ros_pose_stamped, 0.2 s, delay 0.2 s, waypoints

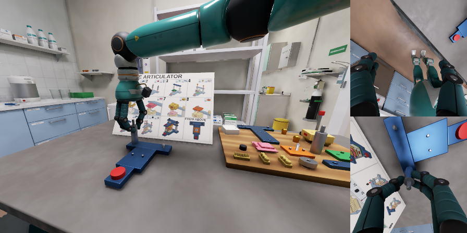R 584 -62 77, 3 -1 -100, -58 81 -3, 11, tips 0 -16 145, 12 13 145, -12 12 146. L 398 227 232, 0 0 -100, 0 -100 0, 126, tips 0 75 145, 12 -74 147, -12 -74 147. Base. Head -24 14. Camera 193 -38 206, 88 -39 -25, -41 -91 0
right_pose: {position: {x: 0.5842, y: -0.0624, z: 0.0772}, orientation: {x: -0.305, y: 0.952, z: -0.009, w: 0.014}}
right_gripper: {position: 0.0112}
right_thumb: {thumb_x: 0.0000, thumb_y: -0.0158, thumb_z: 0.1449}
right_index: {index_x: 0.0115, index_y: 0.0126, index_z: 0.1455}
right_middle: {middle_x: -0.0115, middle_y: 0.0123, middle_z: 0.1456}
left_pose: {position: {x: 0.3984, y: 0.2274, z: 0.2317}, orientation: {x: 1.000, y: 0.001, z: -0.001, w: 0.001}}
left_gripper: {position: 0.1261}
left_thumb: {thumb_x: 0.0000, thumb_y: 0.0751, thumb_z: 0.1454}
left_index: {index_x: 0.0115, index_y: -0.0741, index_z: 0.1465}
left_middle: {middle_x: -0.0115, middle_y: -0.0741, middle_z: 0.1465}
base: {forward: 0.0000, left: 0.0000, turn_left: 0.000}
head: {pan: -0.419, tilt: 0.250}

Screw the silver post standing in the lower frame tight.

right_pose: {position: {x: 0.5834, y: -0.0622, z: 0.0787}, orientation: {x: -0.205, y: 0.979, z: -0.006, w: 0.015}}
right_gripper: {position: 0.0000}
right_thumb: {thumb_x: 0.0000, thumb_y: 0.0060, thumb_z: 0.1340}
right_index: {index_x: 0.0115, index_y: -0.0012, index_z: 0.1401}
right_middle: {middle_x: -0.0115, middle_y: -0.0006, middle_z: 0.1401}
left_pose: {position: {x: 0.3987, y: 0.2270, z: 0.2324}, orientation: {x: 1.000, y: 0.001, z: 0.000, w: 0.000}}
base: {forward: -0.0003, left: 0.0004, turn_left: 0.000}
